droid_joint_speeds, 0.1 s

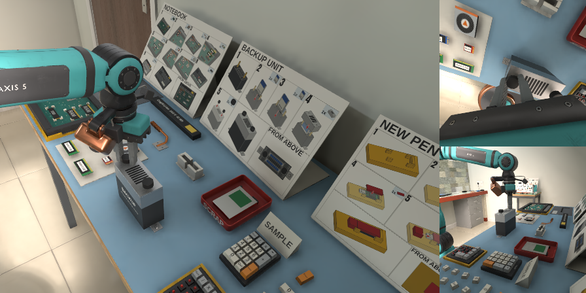R joints 11 -4 107 0 77 155, 599 -108 130, 0 0 -100, 23 -97 0, 23. Camera 186 -557 651, 70 35 -63, 50 -86 8

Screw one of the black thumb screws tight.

[0.00, 0.00, 0.00, 0.00, 0.00, -1.00, 1.00]
